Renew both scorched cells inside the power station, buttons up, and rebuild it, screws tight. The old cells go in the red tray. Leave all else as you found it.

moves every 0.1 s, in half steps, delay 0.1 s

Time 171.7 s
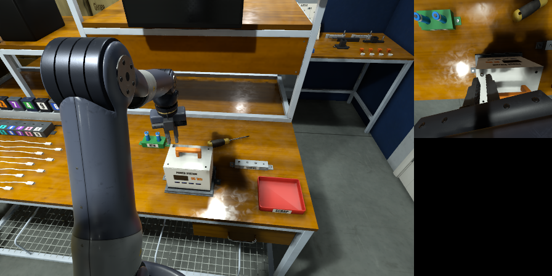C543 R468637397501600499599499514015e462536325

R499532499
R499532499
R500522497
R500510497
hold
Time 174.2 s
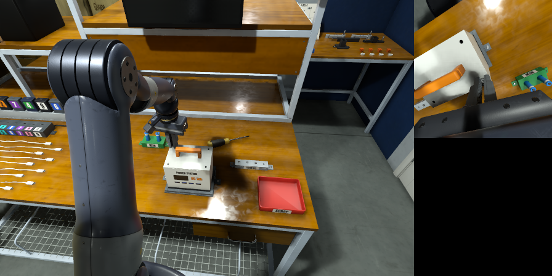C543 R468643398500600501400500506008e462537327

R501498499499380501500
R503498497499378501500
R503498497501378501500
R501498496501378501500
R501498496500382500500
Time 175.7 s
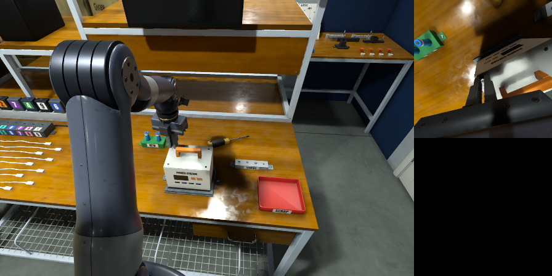C543 R468643397500600499595500469008e462538327

R501498499500550500510
R501498499501600499507
R501498499501620499500
R500498497500618500500
R500498497500622500500
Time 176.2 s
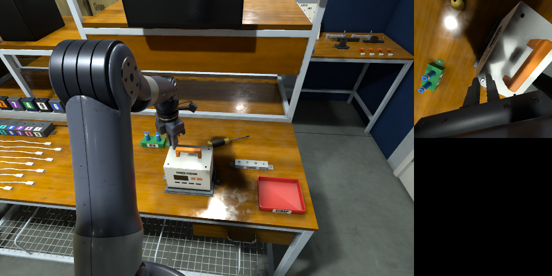C543 R468643397499600500543500410015e462538327

R501500499499620499500
R501500499499622499500
R501498499501620499500
R500498497501620499500
R499498499500620500500
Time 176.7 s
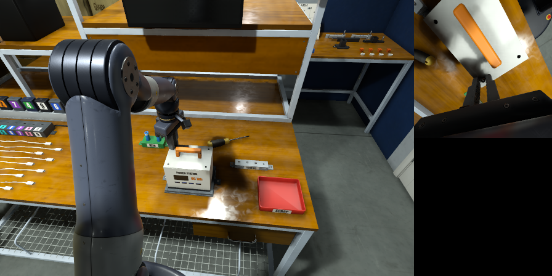C543 R468643397499600501447500415015e462538327

R501500499500620500500
R501500499500620500500
R501498499499620499500
R501498499499620499500
R501498499501620499500
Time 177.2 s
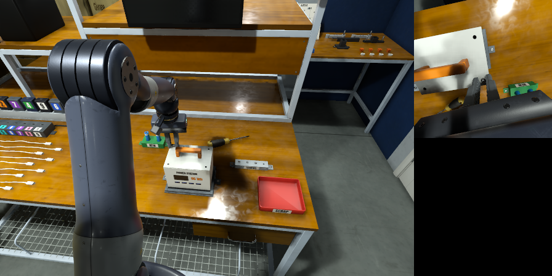C543 R468643398500600500403500522015e462538327

R501498499501620499500
R500498497500622500500
R500500497500618500500
R501500499500620500500
R501498499501620499500
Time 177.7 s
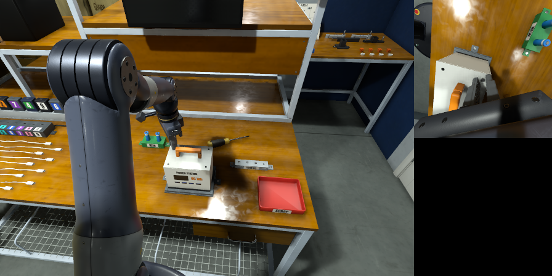C543 R468643398501600500477500597015e462538327

R501498499501620499500
R500498497500618500500
R501500499500620500500
R501500499499620499500
R501498499499620499500
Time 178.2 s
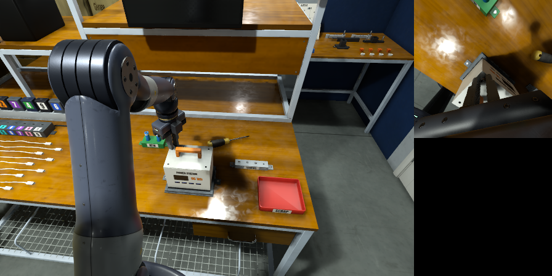C543 R468643398501600499578500562015e462538327

R500498497501610499500
R501500496501570499500
R500498497500526500500
R501498499
hold
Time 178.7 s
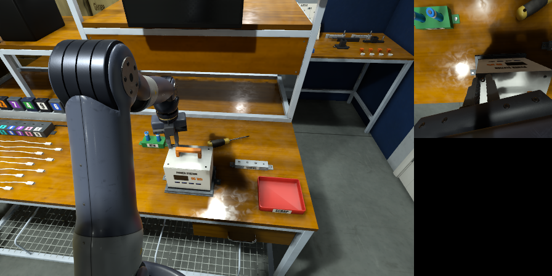C543 R468643397500600499599500513015e462538327

R501500499500498500485
hold
hold
hold
R501498499500492500500
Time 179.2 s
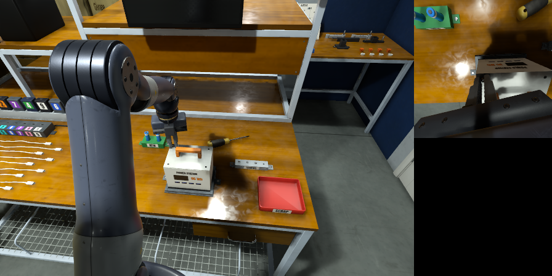C543 R468643397500600499599500514008e462538327

R501498499500450500500
R501498499500406500500
R501498499501386501500
R501498499501380501500
R501498499501378501500
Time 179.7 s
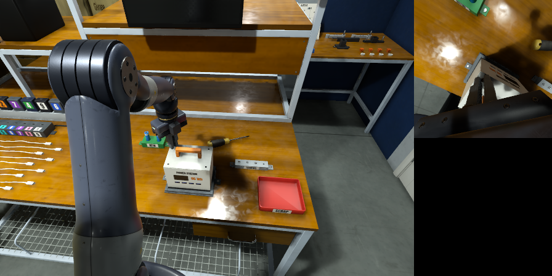C543 R468643397501600500558499581008e462538327

R501498499499380501500
R501498499499380501500
R501498499500380500500
R501498499501382501500
R501498499501382501500
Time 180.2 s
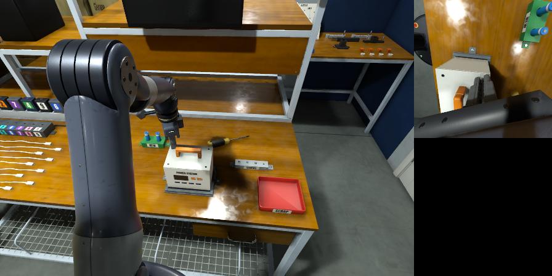C543 R468643398501600501452500588008e462537327

R501498499500382500500
R501498499500380500500
R501498499499378501500
R501498499499378501500
R501500499501380501500
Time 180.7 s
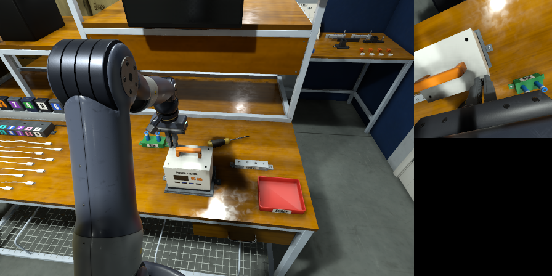C543 R468643398500600500400500495008e462537327

R501500499501380501500
R501500499500382500500
R501498499500380500500
R500498497500378500500
R500498497501382501500
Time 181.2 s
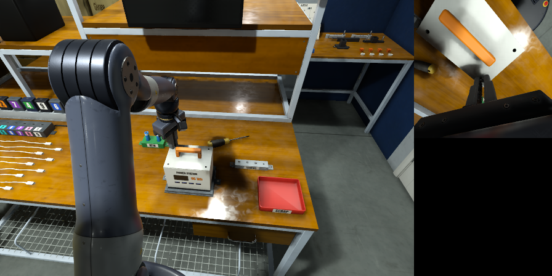C543 R468643398499600500461500408008e462538327

R501498499500382503500
R501498499499380501500
R501498499500378500500
R501498499501380501500
R501500499501378501500
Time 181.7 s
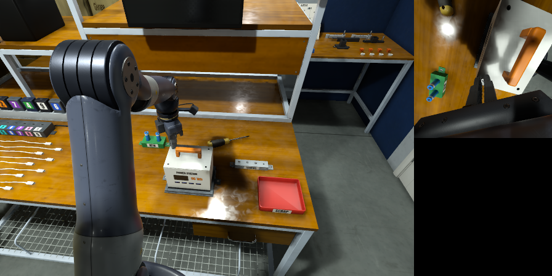C543 R468643397499600499565499424007e462538327

R501500499501388501500
R501500499500432500500
R501500499500476500500
hold
hold
